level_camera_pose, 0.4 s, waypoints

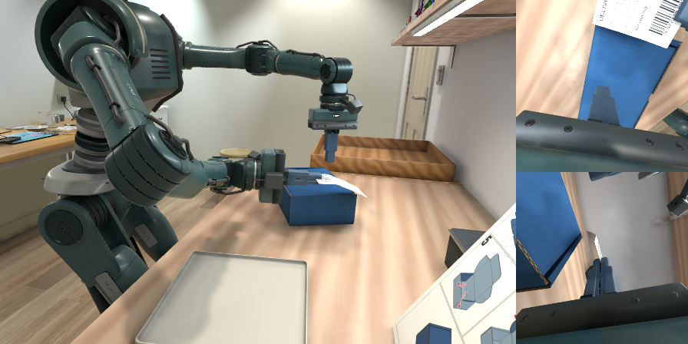R 130 222 726, 100 5 5, 5 -100 1, 0. L 186 205 856, 1 100 -1, -99 1 -14, 0. Base. Camera 345, 1 28 96, 100 -2 0
R532556432600505505505400501000 L546551464501600499401501486000 B500500500

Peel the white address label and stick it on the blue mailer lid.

R526557454599505512505400502000 L546551464502600499401501486001
